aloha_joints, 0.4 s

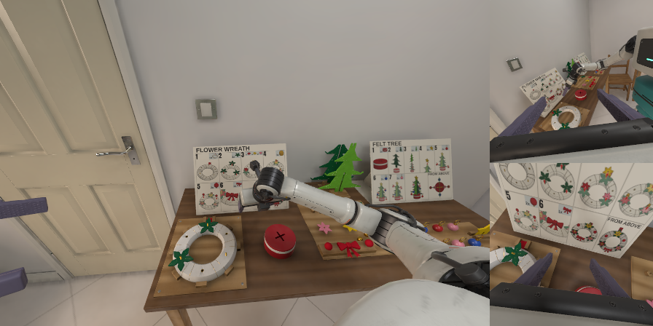R joints 28 53 -30 114 -146 89 59, 521 -369 884, 49 -21 -85, -40 -92 0, 94. L joints 42 36 -8 107 -68 86 -38, 438 98 1164, 3 -96 -28, -100 -2 -3, 128. Torso joints 371. Base. Head -36 30. Camera 143 -53 1365, 70 -51 -50, -59 -81 0
[0.738, 0.620, -0.148, 1.860, -1.192, 1.496, -0.664, 1.00, 0.490, 0.930, -0.524, 1.995, -2.552, 1.554, 1.024, 0.73, 0.371, 0.000, 0.000, 0.000, -0.627, 0.525]

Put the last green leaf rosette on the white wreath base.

[0.739, 0.620, -0.148, 1.861, -1.193, 1.496, -0.662, 1.00, 0.269, 1.136, -0.330, 2.011, -2.467, 1.488, 1.150, 0.73, 0.371, 0.000, 0.000, 0.000, -0.625, 0.526]
